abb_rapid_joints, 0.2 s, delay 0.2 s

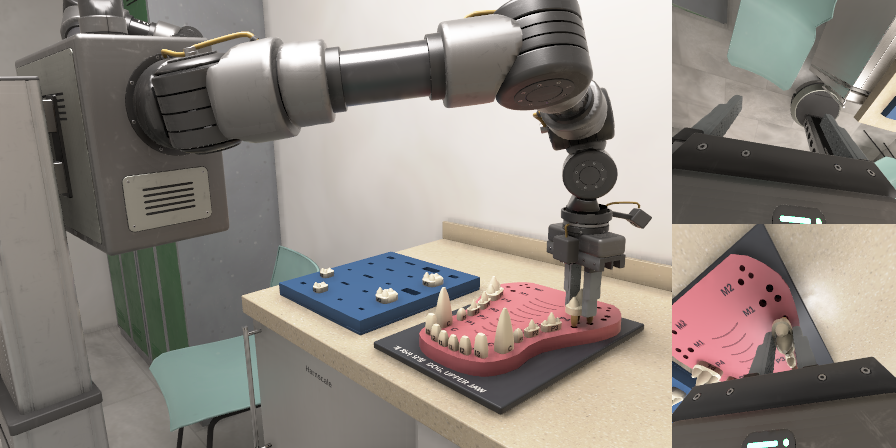R joints 101 51 -125 77 -66 13 -41, 549 -501 69, 0 0 -100, -38 -92 0, 25. L joints -23 130 19 118 -63 27 140, 414 457 268, 0 0 -100, 0 -100 0, 110. Torso joints 812. Base. Camera -233 -853 400, 62 75 -23, 76 -65 -5
T_ROB_R: MoveAbsJ [101.4,50.8,-124.6,77.1,-66.1,12.6,-40.6], vmax, fine, tool0;
T_ROB_R: g_MoveTo 25.0;
T_ROB_L: MoveAbsJ [-22.7,130.2,19.0,118.2,-63.1,27.4,139.6], vmax, fine, tool0;
T_ROB_L: g_MoveTo 110.0;
Set_torso [811.9];
Set_base [0.0,0.0,0.0];

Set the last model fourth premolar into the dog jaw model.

T_ROB_R: MoveAbsJ [98.8,50.4,-124.5,76.0,-64.1,11.9,-40.8], vmax, fine, tool0;
T_ROB_R: g_MoveTo 0.1;
